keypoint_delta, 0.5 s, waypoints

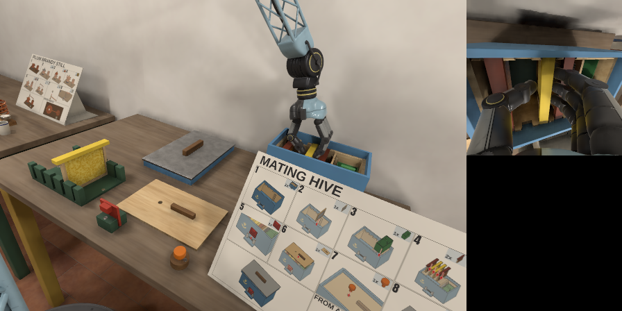R 305 362 746, 28 95 -15, 83 -32 -45, 26, tips 0 -26 175, 30 23 177, 0 23 177, -30 23 177. Base. Camera 514, 6 49 87, 99 -11 0

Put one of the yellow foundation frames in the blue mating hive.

R500460500499499501499499501t500500500i500502500m500501500r500502500 B500500500
